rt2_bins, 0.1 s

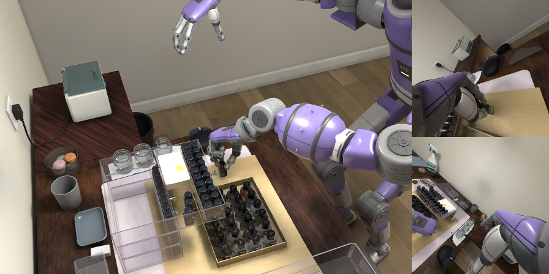R 531 -263 992, 0 0 -100, 100 0 0, 96, tips 15 -12 123, 21 106 124, 4 106 125, -13 107 122. L 580 -83 733, 24 10 -97, -38 93 0, 9, tips 15 -33 124, 24 -56 126, 6 -58 125, -10 -40 61. Camera 962 564 1525, -34 -65 -68, -87 49 -4

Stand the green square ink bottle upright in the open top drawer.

0 128 128 128 128 128 128 0 128 128 128 128 128 128 128 128 128 128 128 128 128 128 141 128 128 128 255 128 128 128 128 128 128 128 128 128 128 128 128
